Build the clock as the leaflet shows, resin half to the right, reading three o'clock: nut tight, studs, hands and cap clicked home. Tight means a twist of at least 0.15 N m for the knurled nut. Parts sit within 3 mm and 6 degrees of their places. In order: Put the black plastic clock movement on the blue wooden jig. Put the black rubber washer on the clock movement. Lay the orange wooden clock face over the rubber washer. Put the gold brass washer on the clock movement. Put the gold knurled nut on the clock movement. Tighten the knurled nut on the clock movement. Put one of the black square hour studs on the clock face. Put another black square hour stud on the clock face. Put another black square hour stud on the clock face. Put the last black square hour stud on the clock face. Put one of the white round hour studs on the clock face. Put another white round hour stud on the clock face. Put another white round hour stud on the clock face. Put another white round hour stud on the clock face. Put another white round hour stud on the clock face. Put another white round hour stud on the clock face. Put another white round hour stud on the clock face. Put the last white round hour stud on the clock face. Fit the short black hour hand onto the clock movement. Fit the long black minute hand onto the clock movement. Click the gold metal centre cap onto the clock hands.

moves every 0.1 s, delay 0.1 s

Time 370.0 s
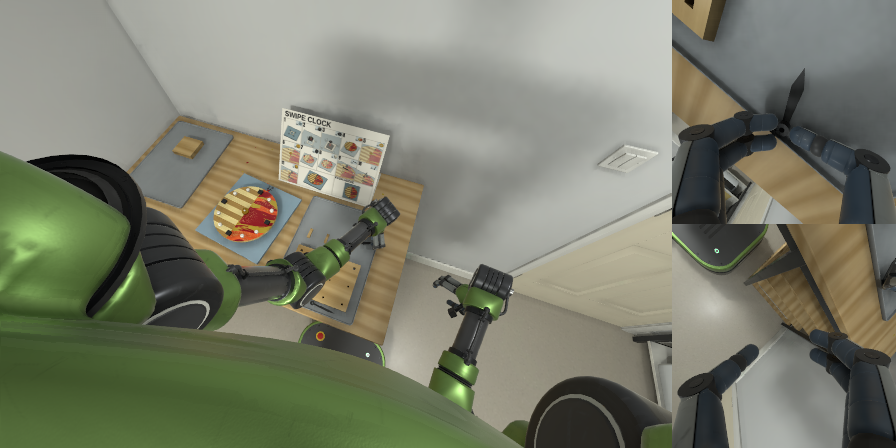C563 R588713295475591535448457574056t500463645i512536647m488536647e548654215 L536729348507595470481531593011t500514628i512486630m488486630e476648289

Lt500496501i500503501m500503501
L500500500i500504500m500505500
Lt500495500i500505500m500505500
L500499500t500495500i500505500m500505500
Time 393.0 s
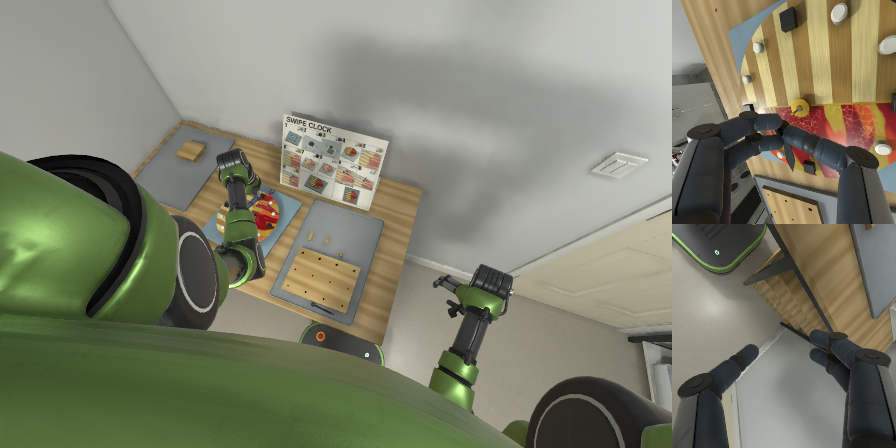C563 R588712295475591534448458574056t500463645i512536647m488536647e549654215 L411713375468588464560548564000t500508629i512489632m488493630e442647300

hold
L499502500501498500500
L500500499
hold
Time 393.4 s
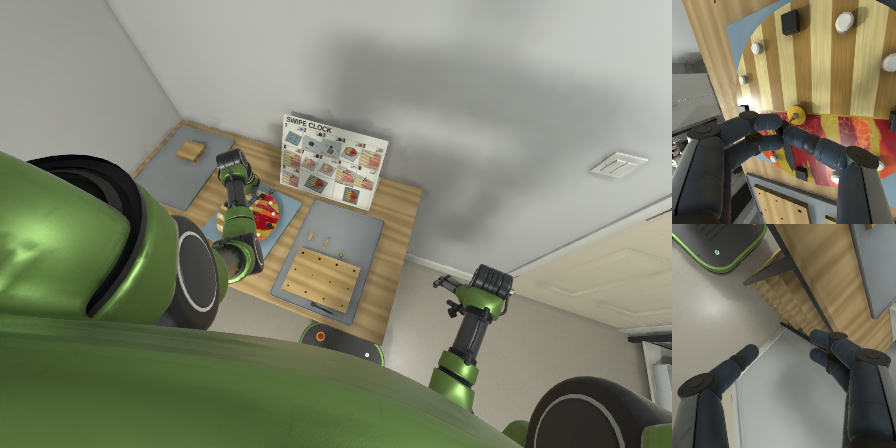C563 R588712295475591535448458574056t500463645i512536647m488536647e548654215 L410715376469588463556548567000t500508629i512489632m488493631e441646303

hold
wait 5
L501503499502505499500
L501508499504508497500
L501512499504508497500
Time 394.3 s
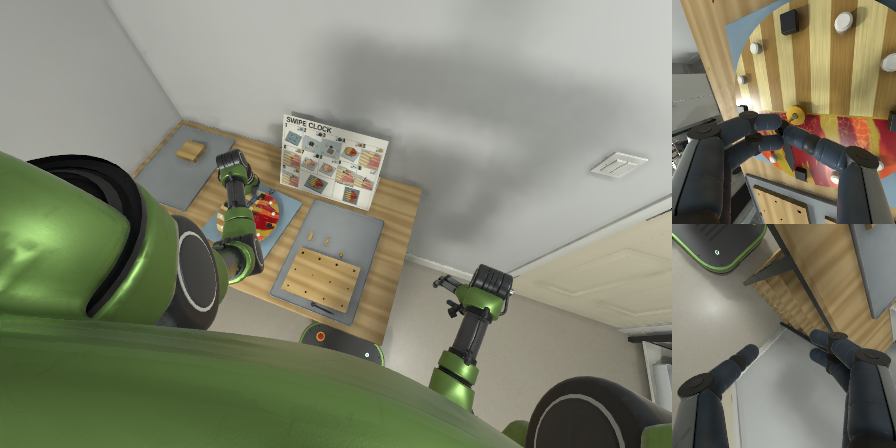C563 R588712295475591534448458574056t500463645i512536647m488536647e548654215 L410715376469588464558547567000t500508629i512489632m488493631e441646302

L501513498
L501512498
L500509499
L500507499
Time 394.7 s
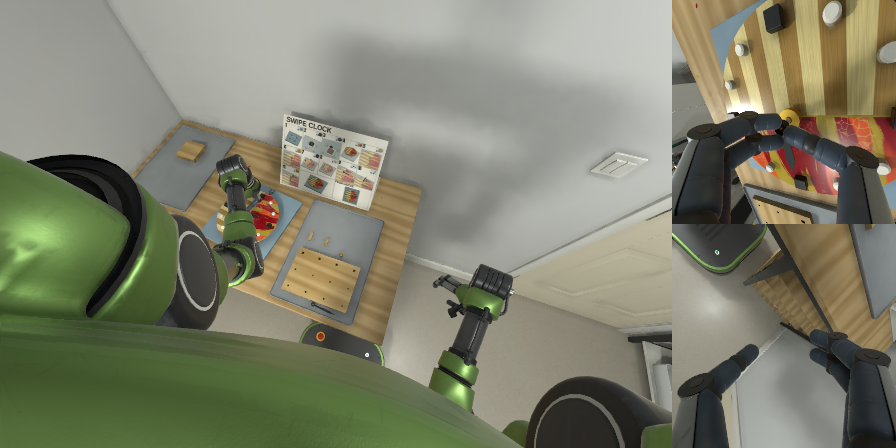C563 R588712295475591535448458574056t500463645i512536647m488536647e548654215 L411719376469590468562544565000t500508629i512489632m488493631e441647301

L500505499
L500504499
hold
hold
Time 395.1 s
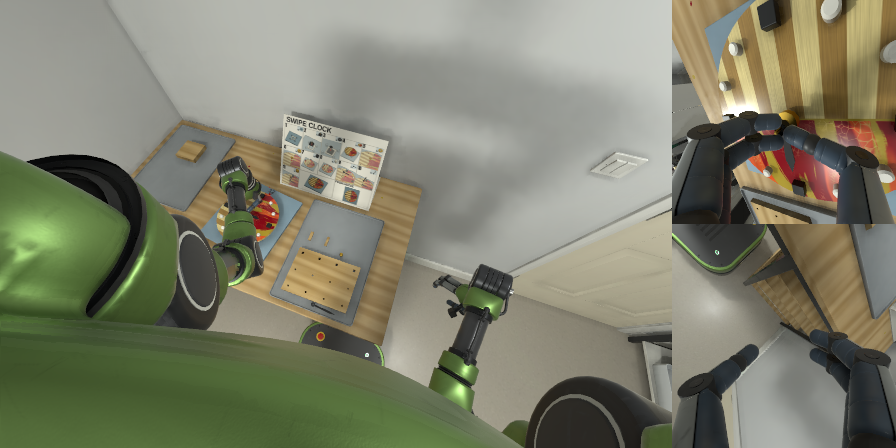C563 R588712295475591534448458574056t500463645i512536647m488536647e548654215 L410721376469590469562544565000t500508629i512489632m488493630e440647301

hold
L501501499
L501504499
L501505499
L500505499
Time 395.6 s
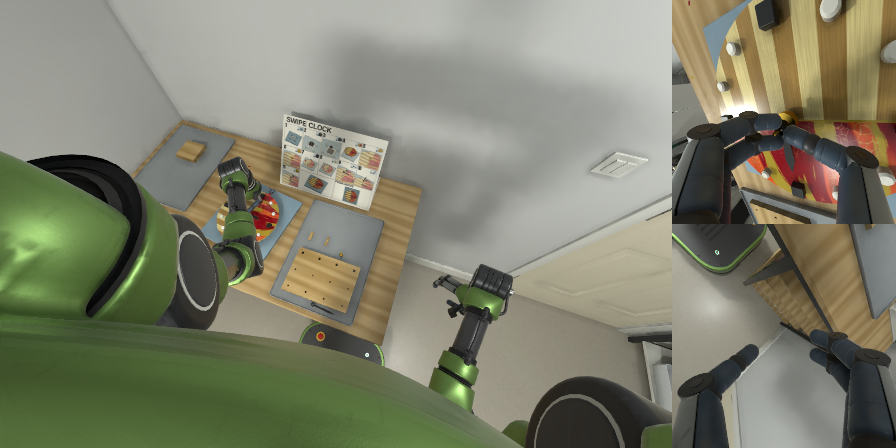C563 R588712295475591535448458574056t500463645i512536647m488536647e548654215 L411722377469590469562544565000t500508629i512489632m488493630e440647301

hold
hold
L500500499
L500498499
L500496499
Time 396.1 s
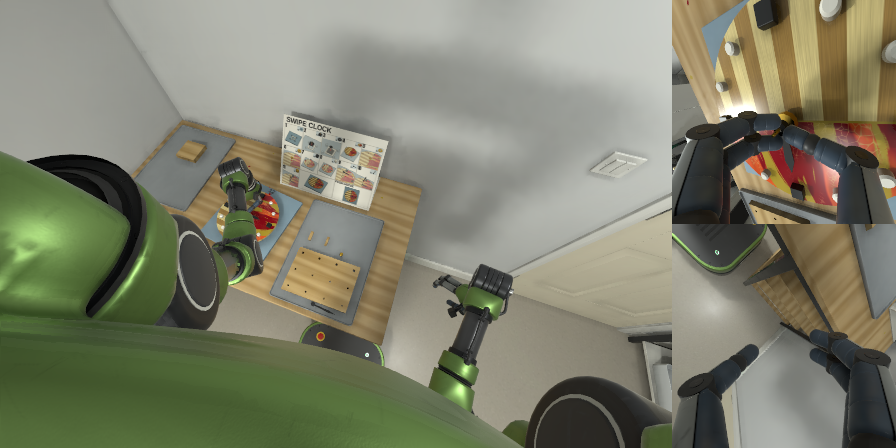C563 R588713296475591535448457574056t500463645i512536647m488536647e548654216 L410722377469590469562544565000t500508629i512488631m488493630e440647302

L500495499
hold
hold
hold
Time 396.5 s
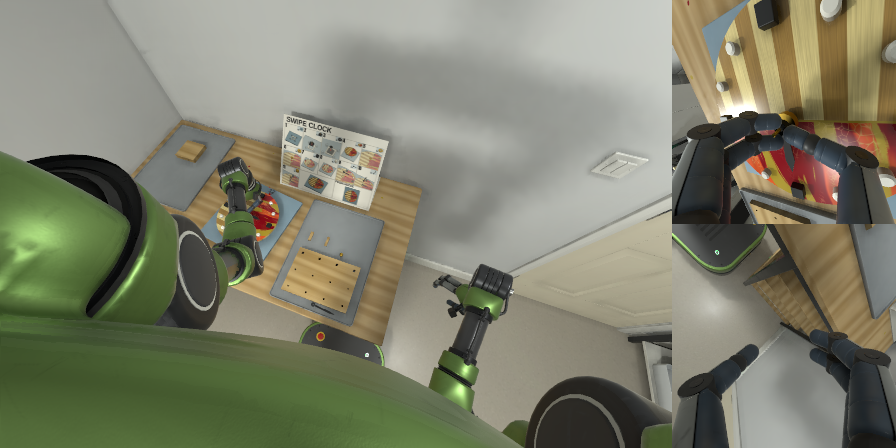C563 R589712295475591534448458574056t500463645i512536647m488536647e549654215 L411722376470590469562544565000t500508629i512489632m488493631e441647301

hold
L501497499
hold
hold
L501500499i500503498
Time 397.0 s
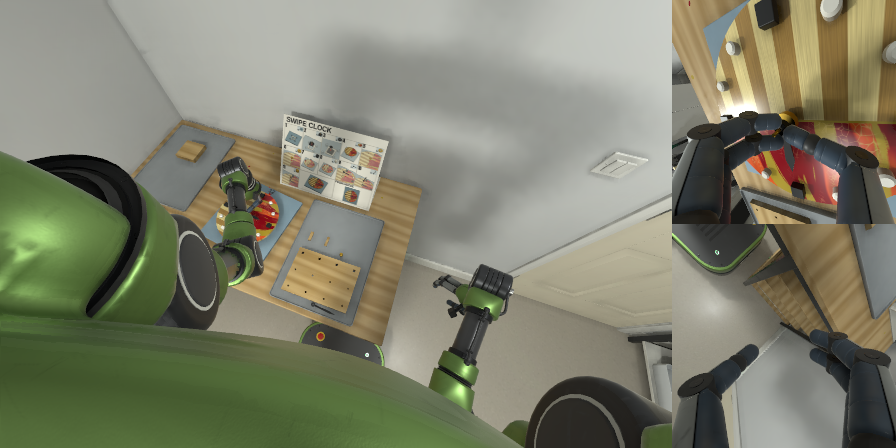C563 R588712295475591534448458574056t500463645i512536647m488536647e549654215 L411722376470590469562544565000t500508629i512489632m488493631e441647301

L501502499t500500499i500499500
Lt500502500i500498500m500498500
Lt500503500i500497500m500497500
Lt500505501i500496500m500496500
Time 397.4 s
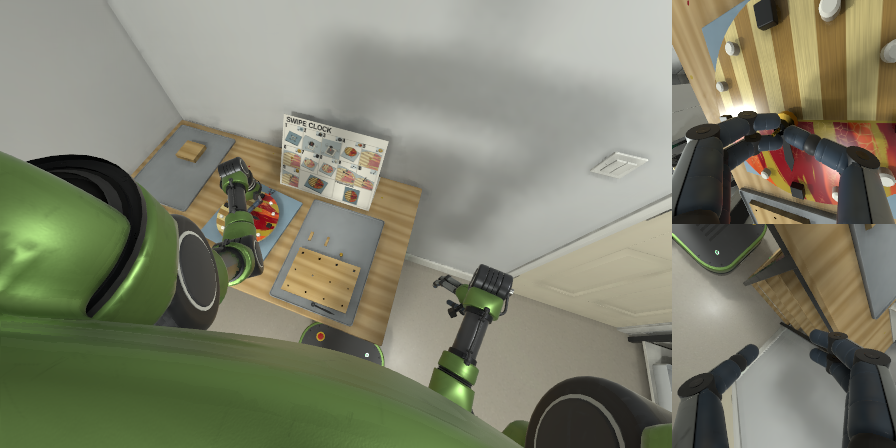C563 R588712295475591535448458574056t500463645i512536647m488536647e548654215 L411722377469590469562544565002t500509629i512488632m488492631e440647301

Lt500509500i500493499m500491500
L500498499t500512500i500490499m500487500
L500496499t500510500i500493499
L500493499
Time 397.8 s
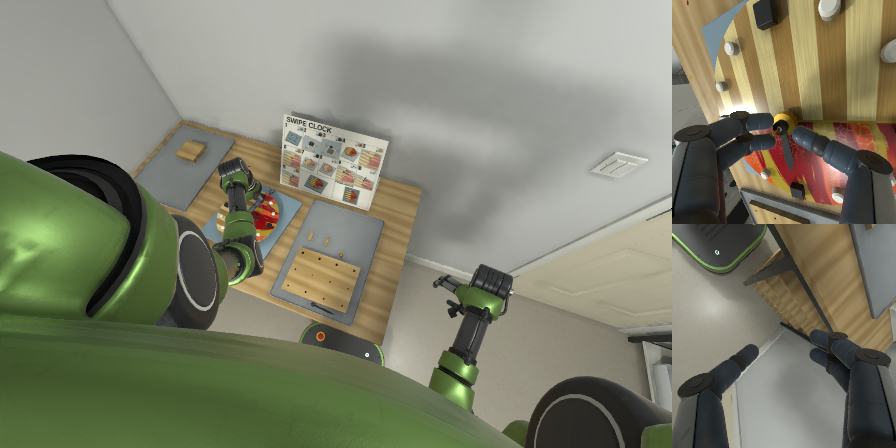C563 R588712295475591534448458574056t500463645i512536647m488536647e548654215 L411722377469590469562544565021t500519630i512480631m488482631e440647301

L500490498
L501485498
L501480498500501500500
L504473495500503500500
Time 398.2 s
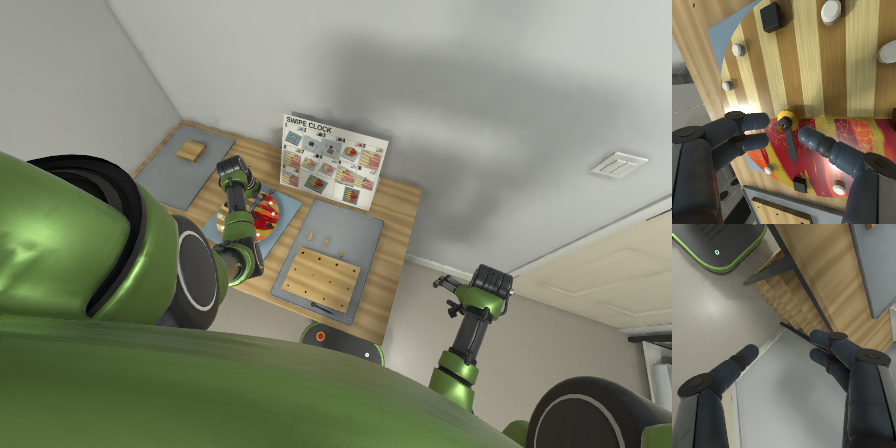C563 R588712295475591534448458574056t500463645i512536647m488536647e548654215 L411719376469590469562544565028t500523630i512478631m488478631e441647301

L509469490499507500500
L524474474499516501500
L539484458498527503500
L552494444497536504500
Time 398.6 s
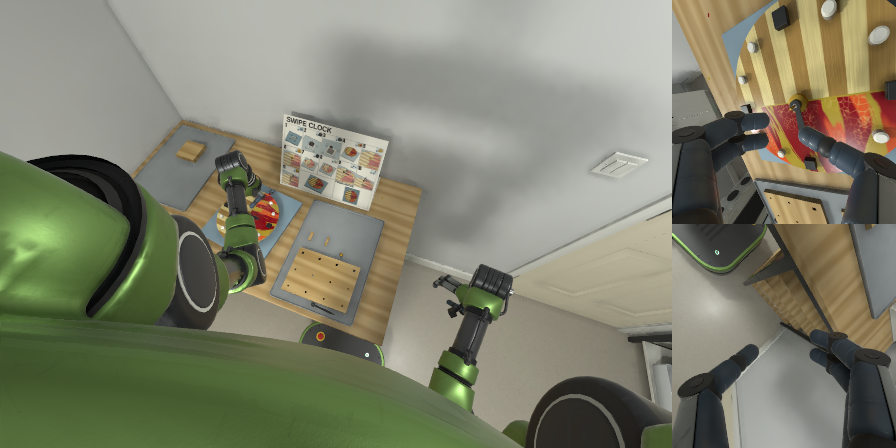C563 R589712295475591534448458574056t500463645i512536647m488536647e549654215 L414711373466590472568544558028t500523630i512478631m488478631e443649296

L559498437497541505500
L561499434497543505500
L561500432498543505500
L561501432498543505500
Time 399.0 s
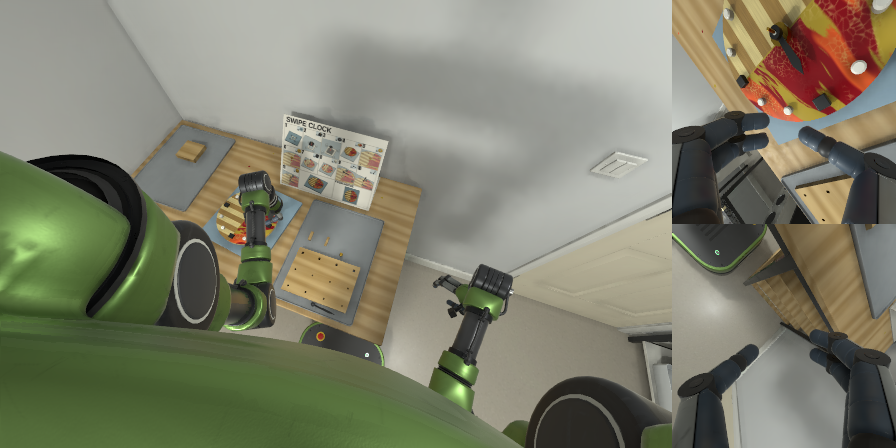C563 R588712296475591534448458574056t500463645i512536647m488536647e548654215 L431710355452587487584549524028t500523630i512478631m488478631e450654275

L560501432499544505500
L559501433500544505500
L557501435500542504500
L551501441500538504500
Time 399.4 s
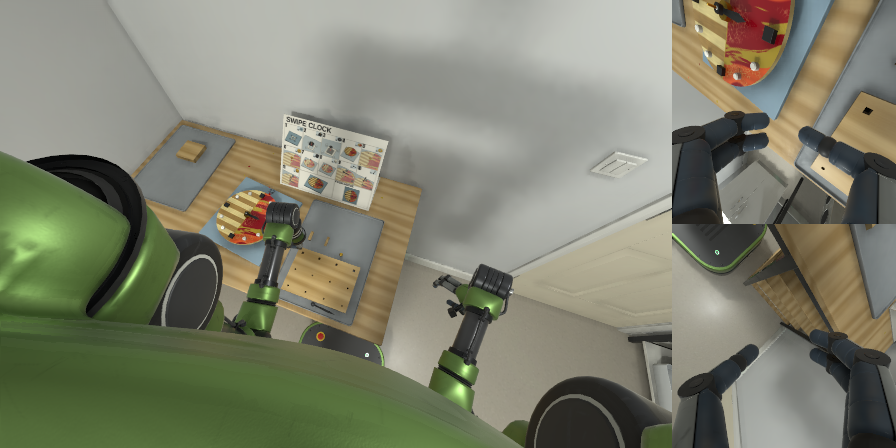C563 R588713296475591534448458574056t500463645i512536647m488536647e548654216 L450710336447584510582554485028t500523630i512478631m488478631e449654251

L543501450500533503500
L532502462501525502500
L522502473500518501500
L513501484
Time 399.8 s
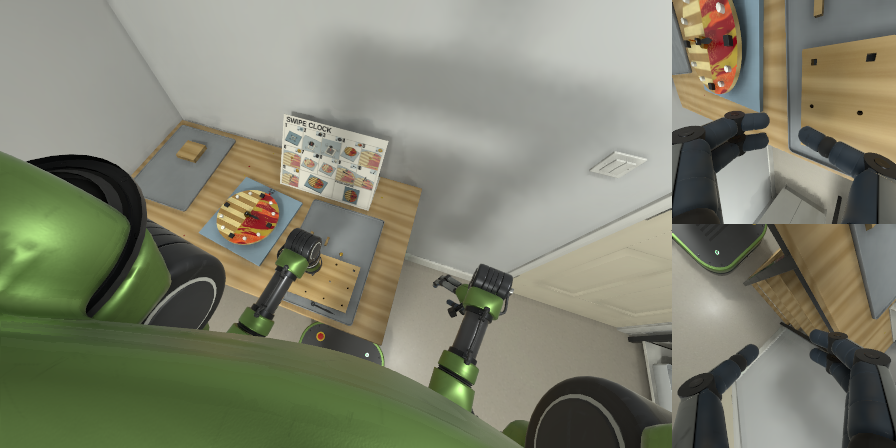C563 R588713296475591535448457574056t500463645i512536647m488536647e548654216 L463711322450582529571558459028t500523630i512478631m488478631e437650238

hold
hold
hold
hold
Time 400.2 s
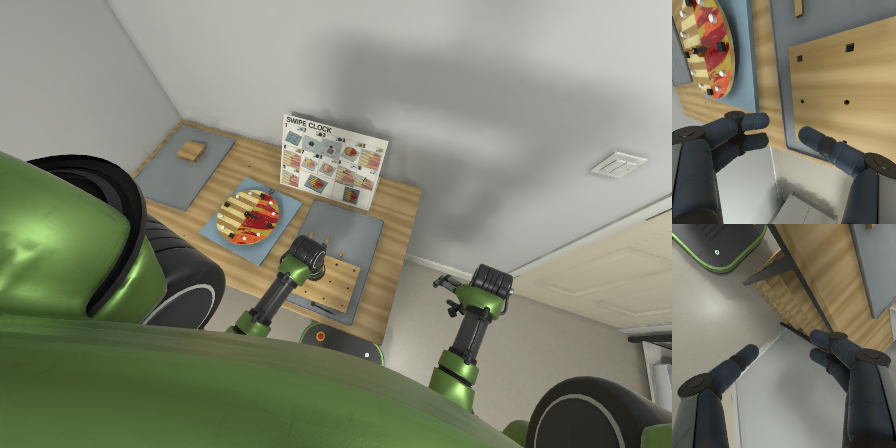C563 R588713296475591535448458574056t500463645i512536647m488536647e548654216 L466711319452582532568558454028t500523630i512478631m488478631e433649237

L500500499
B500501500
B500509500
B500523500
B500538499
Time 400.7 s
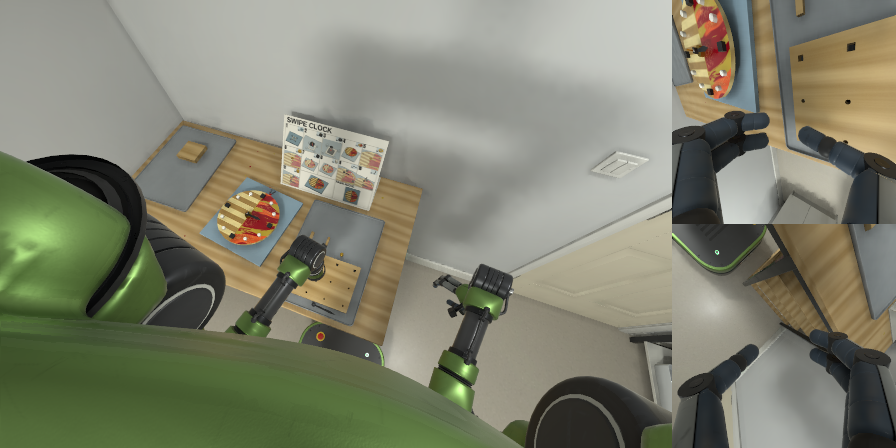C563 R587713296475590535448457574056t500463645i512536647m488536647e548654216 L465710319451581532568558454028t500523630i512478631m488478631e433649238

B500548499
L493501502500500499500 B500553500
B500551500
L501499499 B500542500
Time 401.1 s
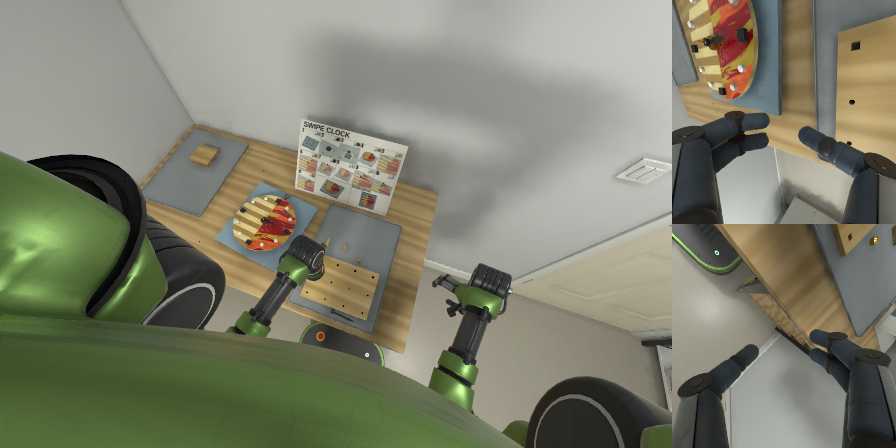C563 R588712296475591534448458574056t500463645i512536647m488536647e552654214 L466711319452582531568557454028t500523630i512478631m488478631e437649236

B500527500
B500511500
hold
hold
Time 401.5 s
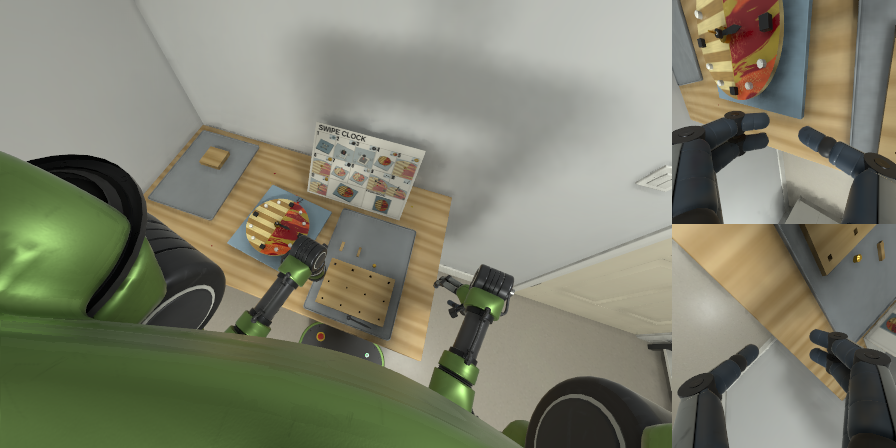C563 R590712295476591534448458574056t500463645i512536647m488536647e551654215 L468711318452582532568557454028t500523630i512478631m488478631e436649236

hold
hold
hold
hold
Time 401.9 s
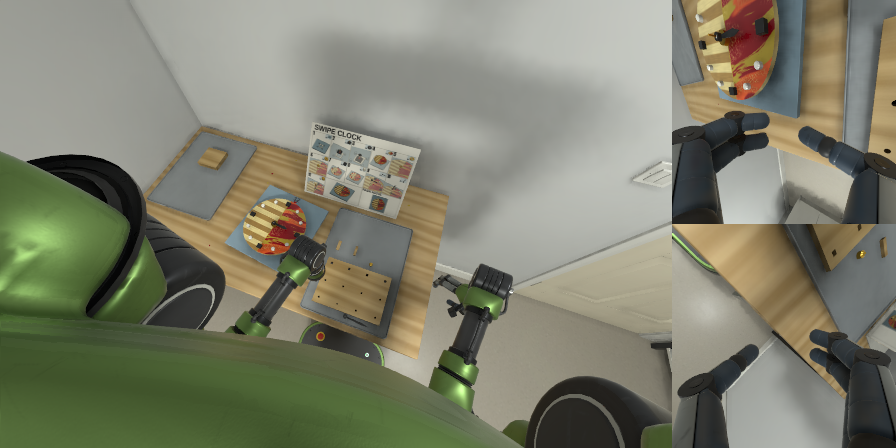C563 R588713296475590535448457574056t500463645i512536647m488536647e547654216 L465711319452582532568558454028t500523630i512478631m488478631e432649237

hold
hold
hold
hold
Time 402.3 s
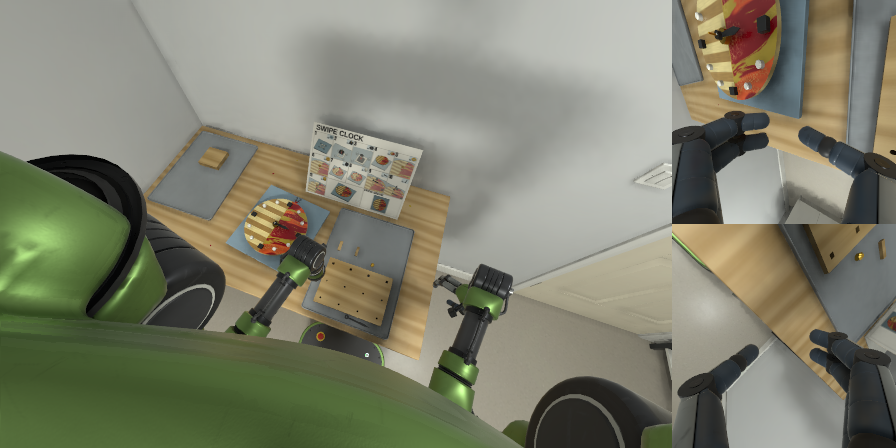C563 R589712296475591535448458574056t500463645i512536647m488536647e549654216 L466711319452582532568558454028t500523630i512478631m488478631e434649237

hold
hold
L500498498500500499500t500501500
L507488491498500496500t500509500i500491500m500491500
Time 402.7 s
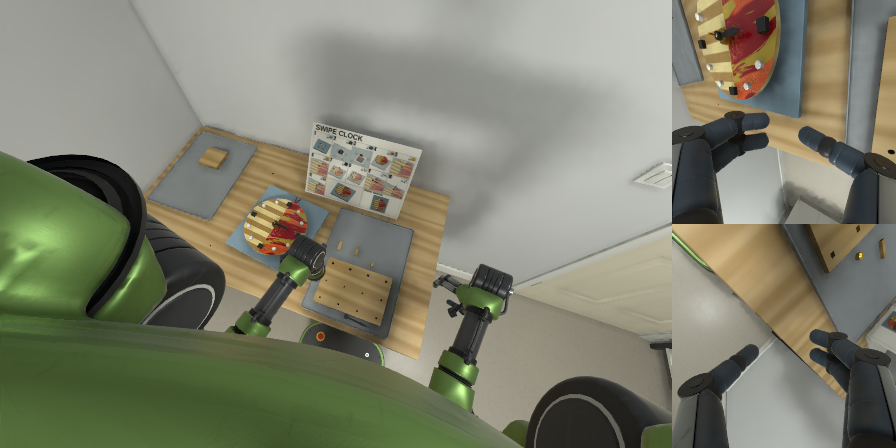C563 R588713296475591535448458574056t500463645i512536647m488536647e548654216 L466711319452582532568558454028t500523630i512478631m488478631e433649237

L517476481495500493500t500517510i500483510m500483510
L532469466492500488500t500521515i500477515m500477515
L543471453490500484500t500523513i500474513m500474513
L550488445488500482500t500525507i500473507m500473507
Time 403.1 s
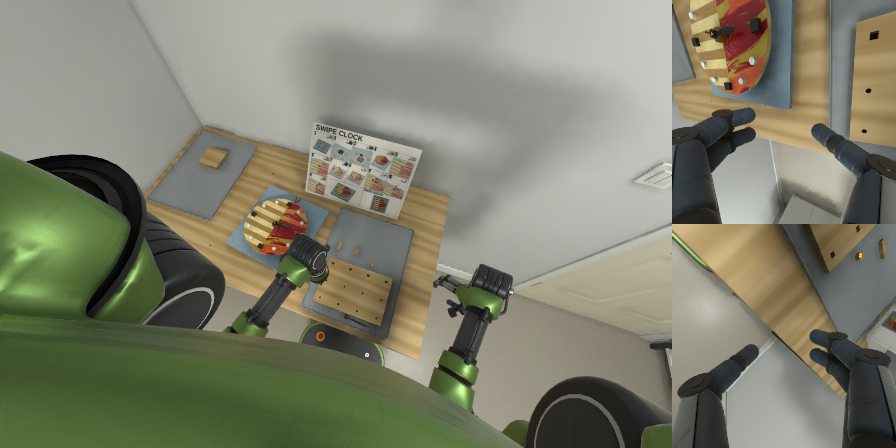C563 R588713296475591535448458574056t500463645i512536647m488536647e548654216 L472704313459587528572550452066t500541641i512458643m488458642e431649237

L551508443487500481500t500529502i500473502m500473502
L546529448487500481500t500520501i500483501m500483501
L537542457488500483500t500511501i500489500m500489500
L526543470491500487500t500506500i500496500
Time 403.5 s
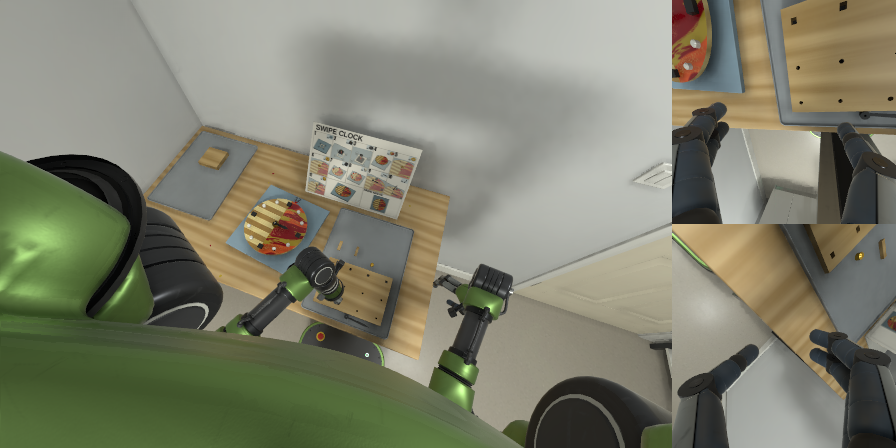C563 R588712296475591535448458574056t500463645i512536647m488536647e549654216 L488707296476596517579529447125t500571646i512429647m488429647e423647239

L515537482494500492500t500503500m500497500
L508524490497500495500m500499500
hold
L501505498
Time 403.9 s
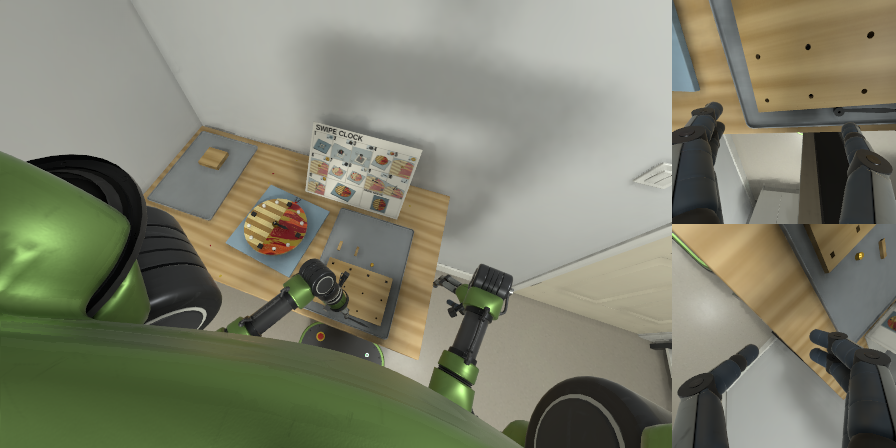C563 R588712296475591535448458574056t500463645i512536647m488536647e548654216 L493717290485598510582518445126t500575646i512426647m488426647e421647240

hold
hold
hold
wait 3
L500510500
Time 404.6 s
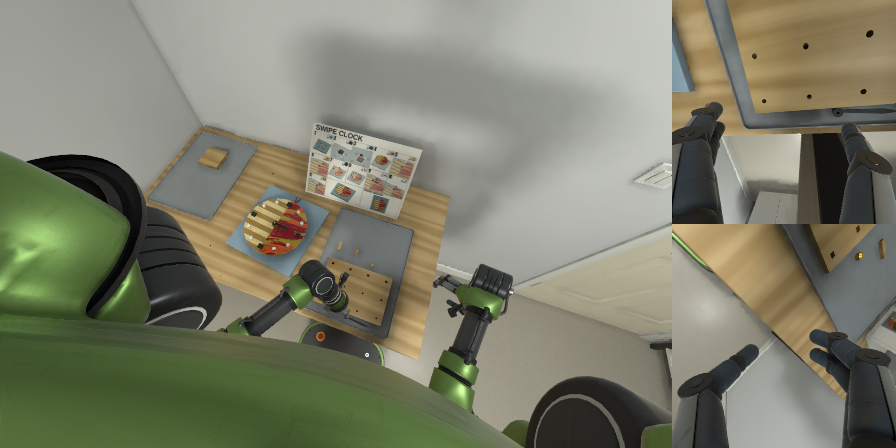C563 R588713296475591535448458574056t500463645i512536647m488536647e548654216 L493718290486598510582518445126t500575646i512426647m488426647e421647239

L499519501
L499525501499500500500
L499524501
L500520501
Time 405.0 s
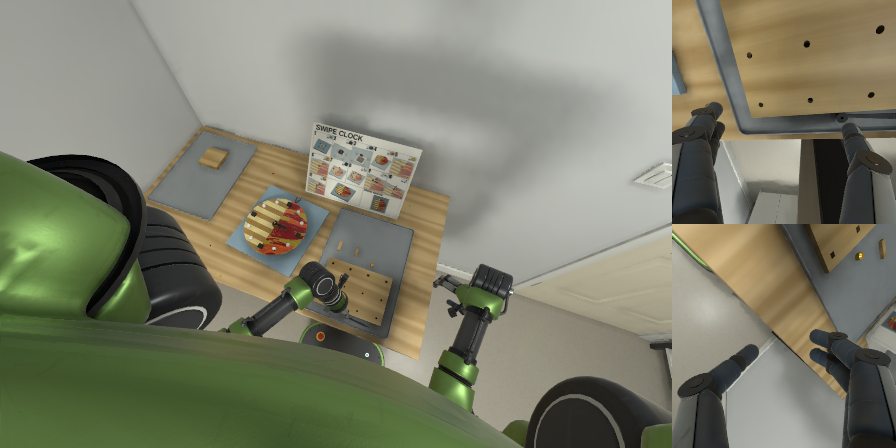C563 R588712296475591535448458574056t500463645i512536647m488536647e548654216 L493724290485598509582517445126t500575646i512426647m488426647e422647240

L500515500
L500510500
hold
hold
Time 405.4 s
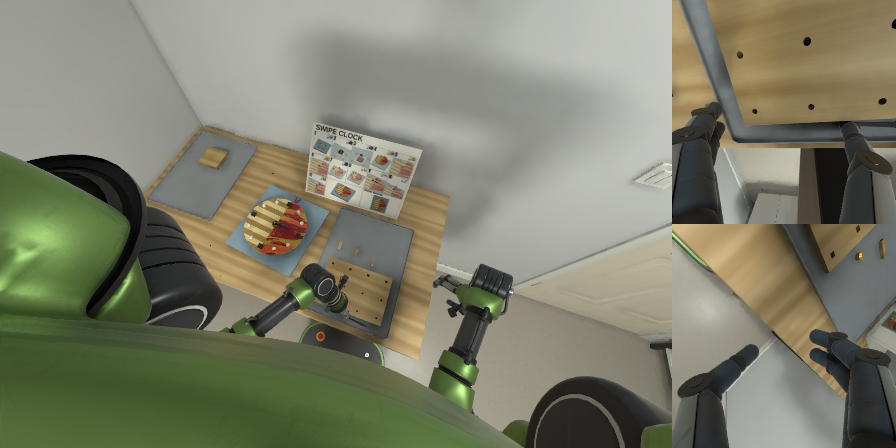C563 R588713296475591535448458574056t500463645i512536647m488536647e548654216 L493728290486599509582517445126t500575646i512426647m488426647e424648240

hold
hold
L493501500
L486501502
L479501503
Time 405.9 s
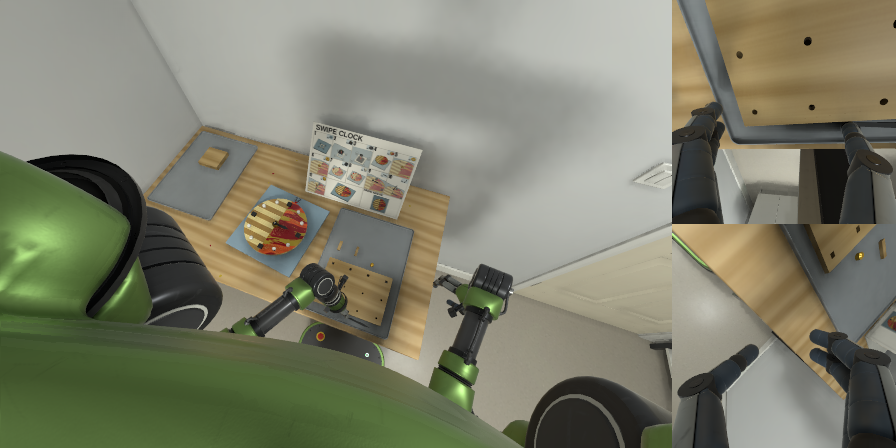C563 R588713296475591535448458574056t500463645i512536647m488536647e548654216 L492728291486599509582517445126t500576645i512426647m488426647e424648240

L475501504
L473500506
L472500507
L473500508
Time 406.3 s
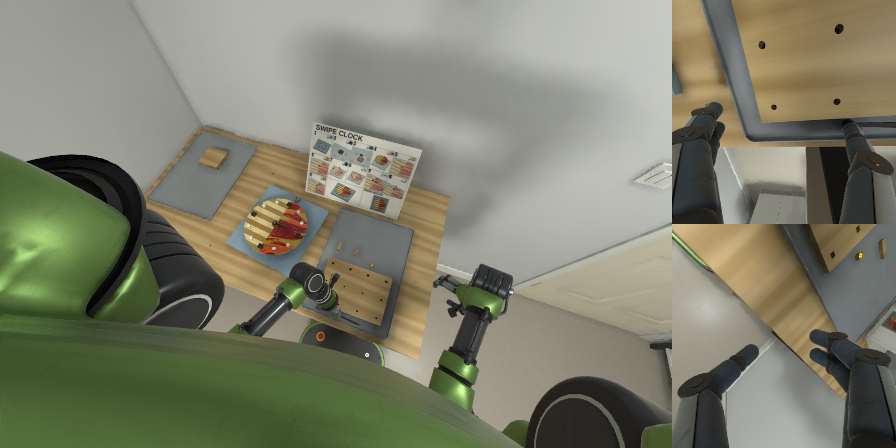C563 R588713296475591535448457574056t500463645i512536647m488536647e548654216 L485729292486599509582516445126t500576645i512426647m488426647e425646234

L473501509
L473501509t500498501
L473501509
L473500509t500497501
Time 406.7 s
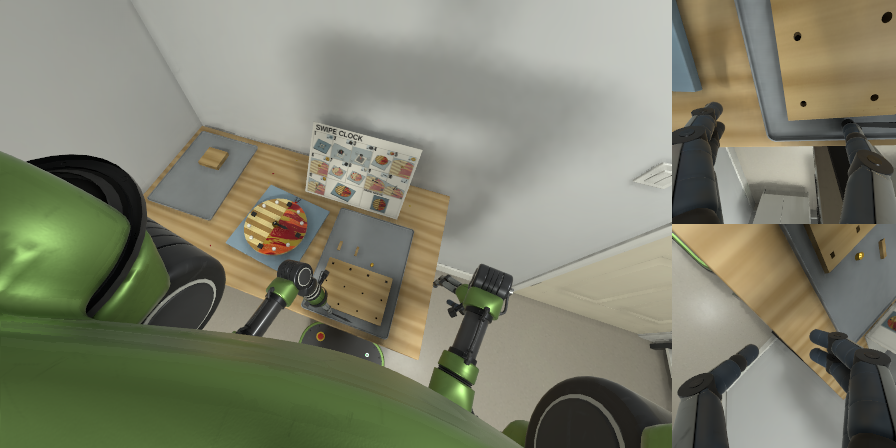C563 R588712296475591535448457574056t500463645i512536647m488536647e548654216 L477729295486599509582516445126t500576645i512426647m488426647e431645228

L473500509
L473500510
L473501510
L474501510
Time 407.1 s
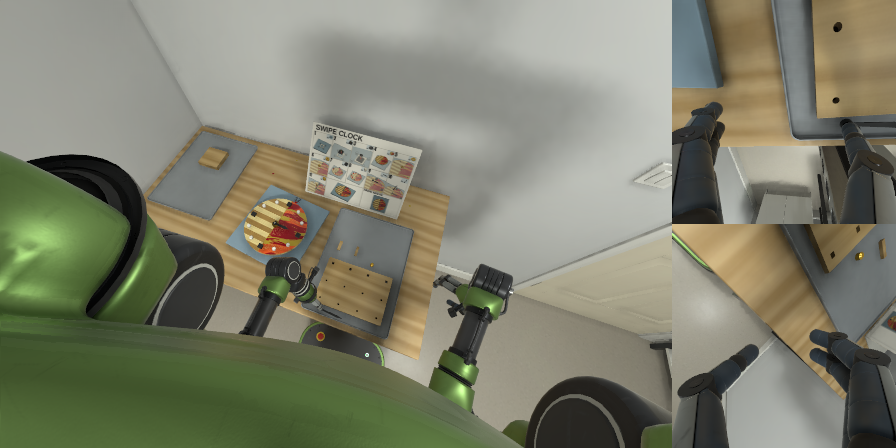C563 R588712296475591535448457574056t500463645i512536647m488536647e548654216 L469729298487599509582516445126t500575645i512426647m488426647e439645224

L474501509
L478501508
L484500505
L490500503
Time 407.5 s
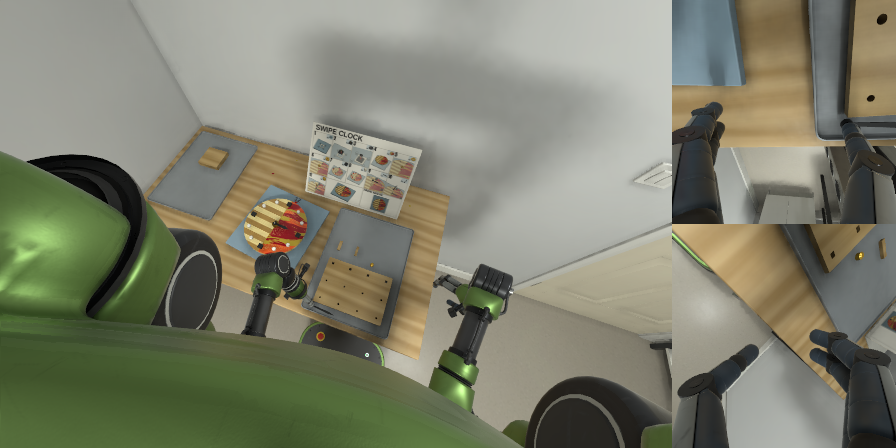C563 R588713296475591535448457574056t500463645i512536647m488536647e548654216 L462729301487599509582516445126t500575645i512426647m488426647e447645223

hold
hold
L499501500t500498501
hold
hold
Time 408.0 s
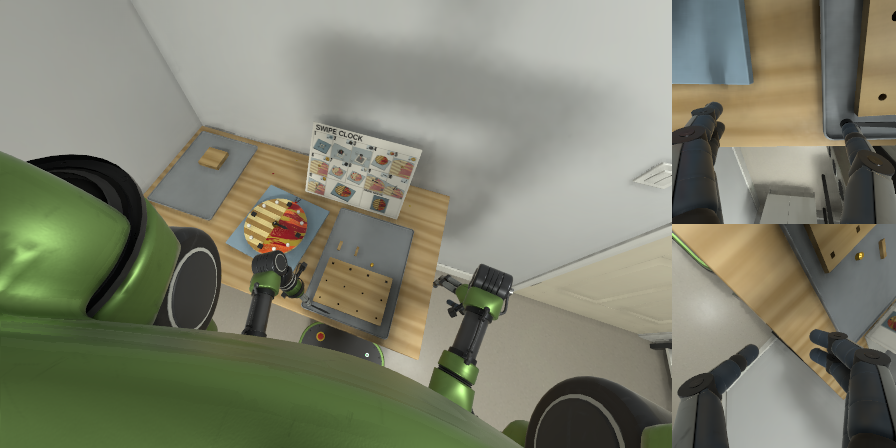C563 R588713296475591535448457574056t500463645i512536647m488536647e548654216 L460729301486599509582516445126t500575645i512426647m488426647e449646224

L499501501498500501500
L499501502496500502500
L498502503495500503500
L497502504495500503500
hold
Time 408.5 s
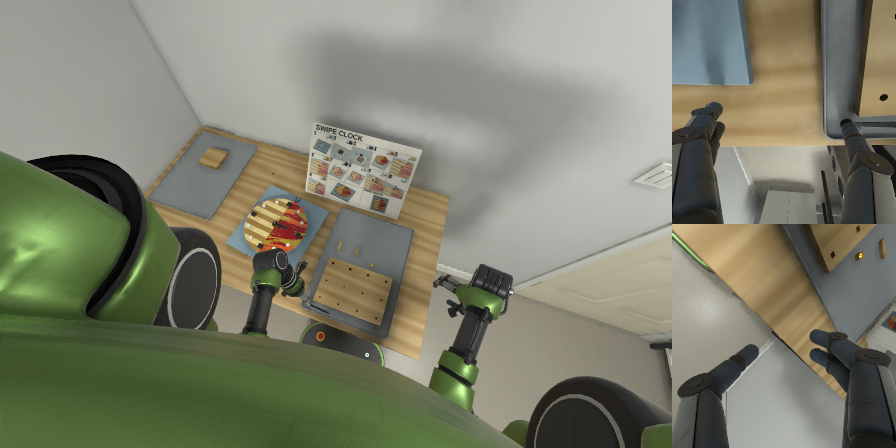C563 R588713296475591535448457574056t500463645i512536647m488536647e548654216 L460729302485599506582516444126t500575645i512426647m488426647e449647226

Lt500498501
L499500500
L499498499
L500494500499500501500
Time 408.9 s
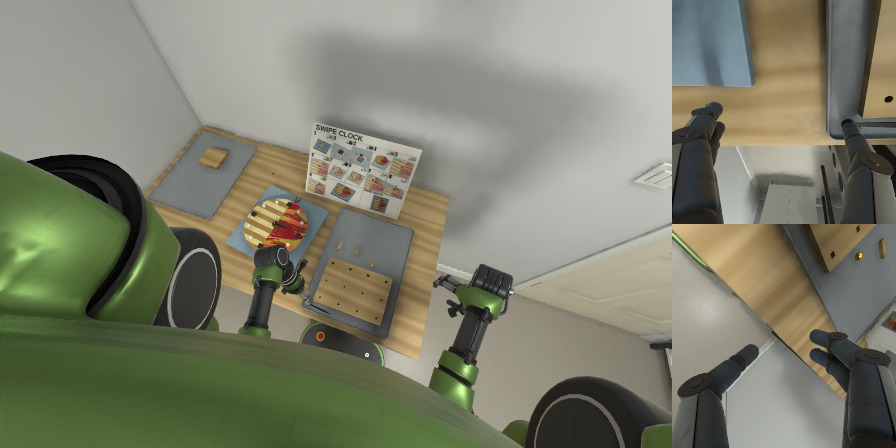C563 R588713296475591535448458574056t500463645i512536647m488536647e548654216 L459729302484599502581515444126t500576645i512426647m488426647e449648228

L500489500497500502500
L500481501495500502500
L500476501495500502500t500501500
L500479501496500502500t500501499
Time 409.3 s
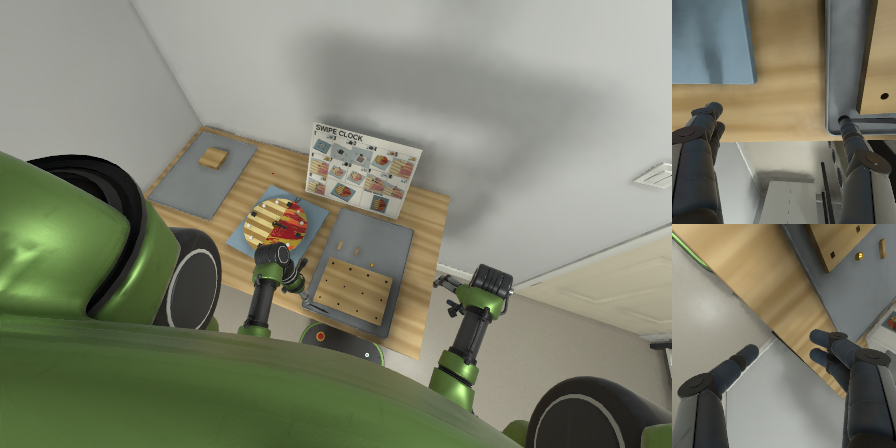C563 R588712296475591535448458574056t500463645i512536647m488536647e548654216 L459726302482598500581515443126t500574646i512426647m488426647e449648229

hold
hold
Lt500501500
hold
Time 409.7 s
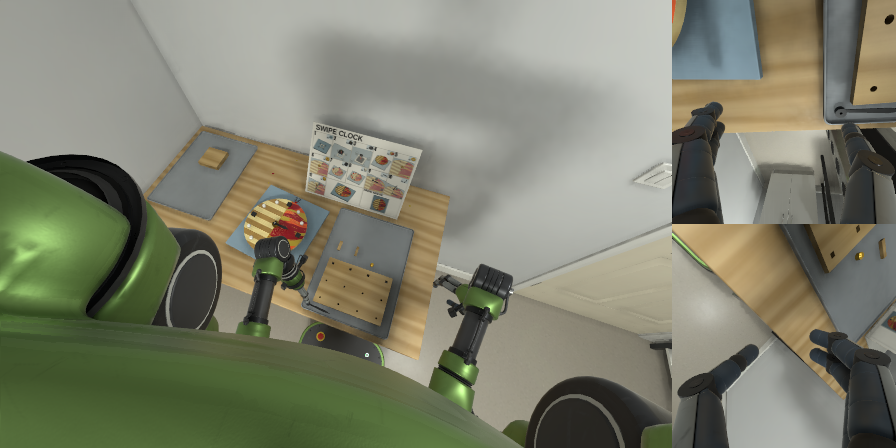C563 R588712296475591535448458574056t500463645i512536647m488536647e548654216 L459721302481598497581514443126t500574645i512426647m488426647e448649230

hold
L500488499501503499500t500491500i500508500m500509500
L501477499504507498500t500488500i500512500m500512500
L502475497509517497500t500489500m500511500
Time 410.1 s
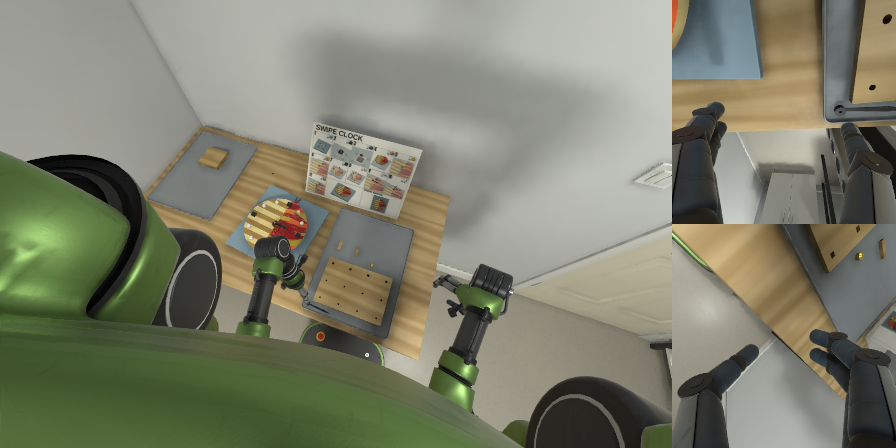C563 R588713296475591535448458574056t500463645i512536647m488536647e548654216 L459720302481598497580514442123t500571646i512431647m488431647e448648230

L502481495513527496500t500490499i500510499m500510499
L503488493514538497500t500489500i500510500m500511500
L504492493512545499500t500489500i500511500m500511500
L505495493511549502500t500489500i500511500m500512500
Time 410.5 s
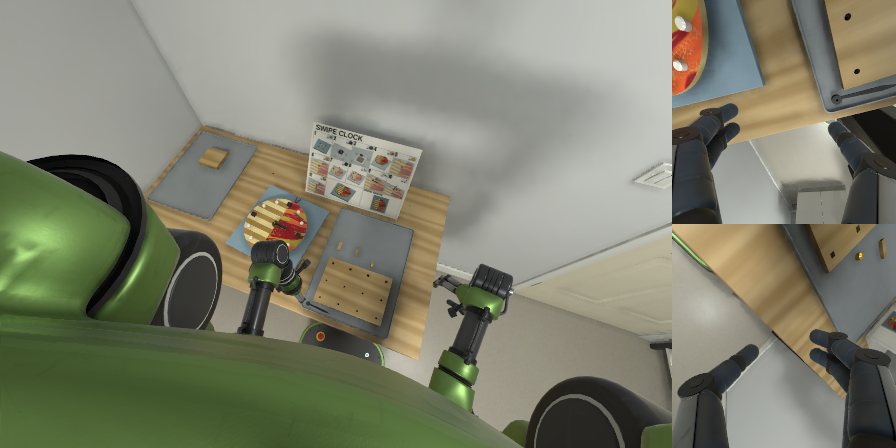C563 R588713296475591535448457574056t500463645i512536647m488536647e548654216 L460714302486598514561520424095t500557646i512444647m488445647e446646223

L506497493509551503500t500489499i500511499m500511498
L506499493507552502500t500489494i500511494m500511493
L506500493505552501500t500488489i500512489m500512487
L506500493503552500500t500487485i500513485m500512486
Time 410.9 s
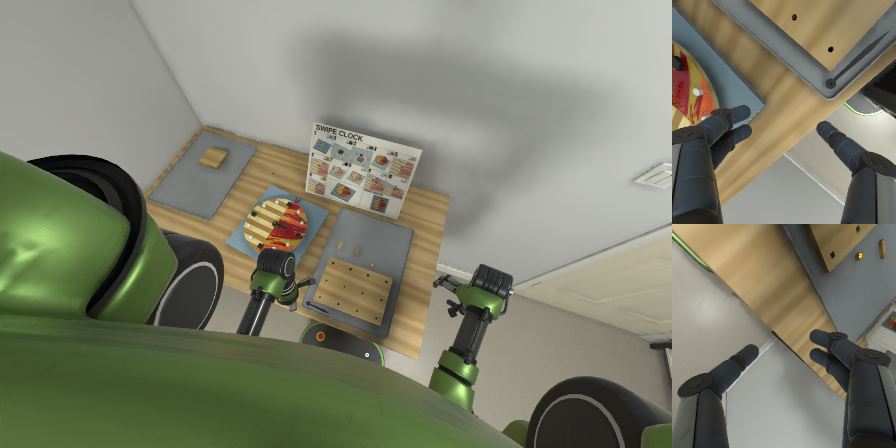C563 R588712296475591535448457574056t500463645i512536647m488536647e548654216 L462713300496596529513529405067t500543643i512458644m488459643e439643219

L507500493503552500500t500488489i500511489m500511490
L507499494501553500500t500489493i500510494m500511495
L507500494500553501500t500490498i500509498m500509499
L507500495498553502500t500495498i500504499m500504499
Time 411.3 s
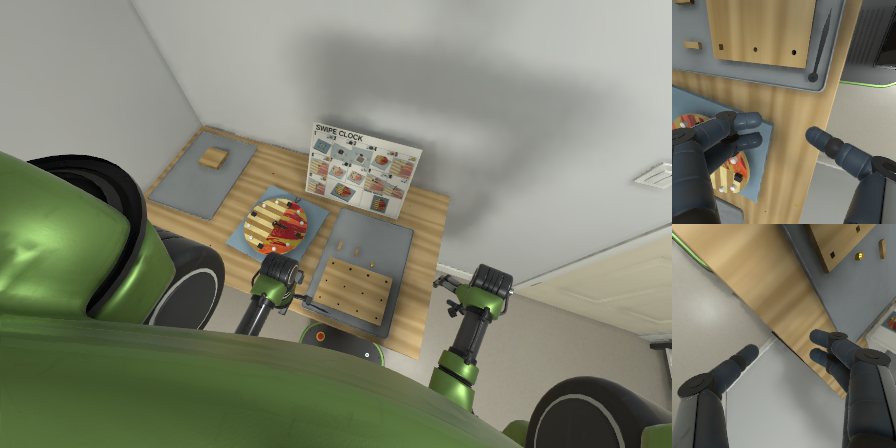C563 R588712296475591535448457574056t500463645i512536647m488536647e548654216 L465713299513595529461532414039t500529630i512472631m488473631e434641218

L507500495497552503500t500497500i500503500m500503500
L507500495497552504500t500496498i500503499m500503499
L507500495497552504500t500492497i500507498m500507498
L508500495498552504500t500498499i500502499m500502499
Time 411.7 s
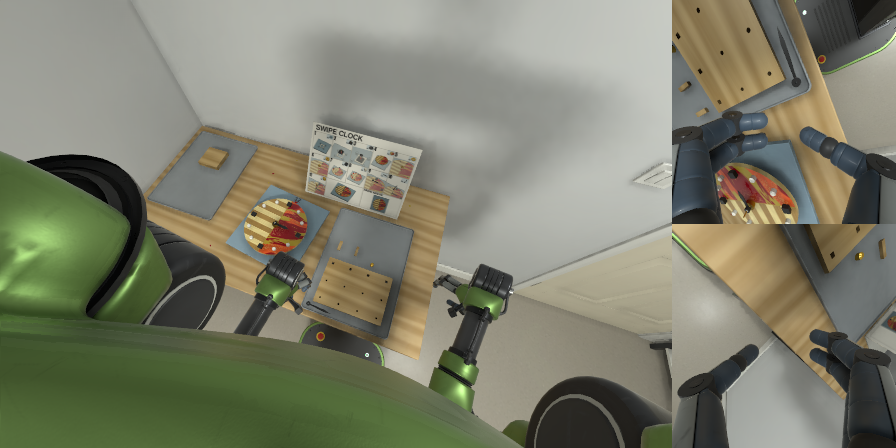C563 R588712296475591535448458574056t500463645i512536647m488536647e548654216 L467713297523596516420528447029t500523629i512477630m488478630e430642221

L508501495499553504500t500501502i500500501m500499501
L507503496500553503500i500498501
L505505496500553501500
L504506497500552500500t500501500
